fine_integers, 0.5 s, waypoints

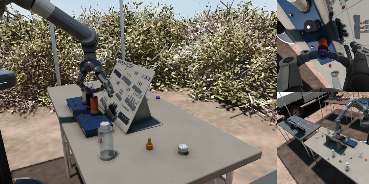R 554 339 168, 0 0 -100, 86 50 0, 24, tips 0 -25 157, 30 95 177, 0 22 159, -30 96 176. Base. Camera 1348 -447 518, -52 80 -31, 84 54 -2
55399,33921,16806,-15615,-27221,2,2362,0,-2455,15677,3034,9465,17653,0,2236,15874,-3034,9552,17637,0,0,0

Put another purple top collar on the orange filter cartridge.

55333,33921,14829,-15619,-27223,-3,858,0,-1900,15446,3034,9534,17593,0,1275,15466,-3034,9543,17644,2,0,-2
